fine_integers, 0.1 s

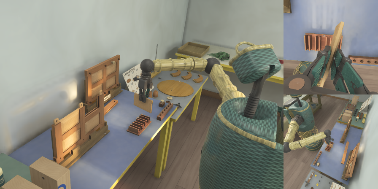R 679 -304 197, 0 2 -100, -23 -97 -2, 13. Base. Camera 88 1049 995, 36 -81 -46, -89 -45 8
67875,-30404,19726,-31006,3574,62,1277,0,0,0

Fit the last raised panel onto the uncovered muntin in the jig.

68731,-26564,23300,-30615,6041,32,0,1,1,-2
